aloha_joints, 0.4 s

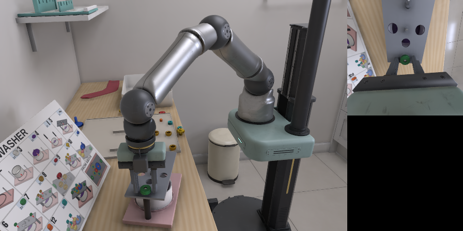R joints -37 49 13 66 -10 66 146, 513 450 921, -1 1 -100, -99 12 1, 36. Torso joints 485. Base. Camera 489 995 1372, -9 -90 -42, -99 11 -3
[-0.641, 0.855, 0.218, 1.154, -0.170, 1.149, 2.548, 0.33, 0.485, 0.000, 0.000, 0.000]

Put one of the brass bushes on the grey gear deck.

[-0.640, 0.826, 0.219, 1.131, -0.163, 1.201, 2.534, 0.40, 0.485, 0.000, 0.000, 0.000]
